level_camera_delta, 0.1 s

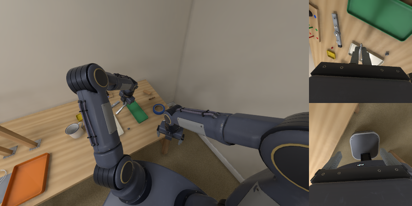R 82 563 246, 0 100 0, 93 0 -38, 110. L -231 597 537, -37 93 9, 74 35 -58, 9. Base. Camera 755, 0 74 68, 100 0 0

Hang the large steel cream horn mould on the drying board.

R500500500500500500500 L452491524514490493491 B500500500
